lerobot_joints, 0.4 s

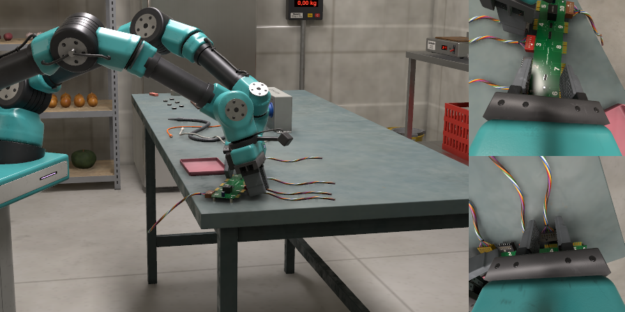R joints -13 65 62 -32 43 -156, 855 -87 22, 32 4 -95, 13 -99 0, 29. L joints -6 62 63 47 51 67, 777 10 28, 14 -82 -55, -99 -9 -12, 51. Camera 1399 -1726 487, -34 92 -22, 94 35 1
{"right_j1.pos": -13.3, "right_j2.pos": 64.9, "right_j3.pos": 62.2, "right_j4.pos": -31.6, "right_j5.pos": 42.5, "right_j6.pos": -156.0, "right_grip.pos": 31, "left_j1.pos": -6.4, "left_j2.pos": 62.2, "left_j3.pos": 63.0, "left_j4.pos": 46.6, "left_j5.pos": 50.8, "left_j6.pos": 67.3, "left_grip.pos": 54}

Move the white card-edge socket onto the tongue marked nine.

{"right_j1.pos": -13.6, "right_j2.pos": 64.3, "right_j3.pos": 62.1, "right_j4.pos": -31.2, "right_j5.pos": 43.3, "right_j6.pos": -156.3, "right_grip.pos": 20, "left_j1.pos": -6.4, "left_j2.pos": 62.6, "left_j3.pos": 63.2, "left_j4.pos": 46.5, "left_j5.pos": 50.5, "left_j6.pos": 66.8, "left_grip.pos": 40}
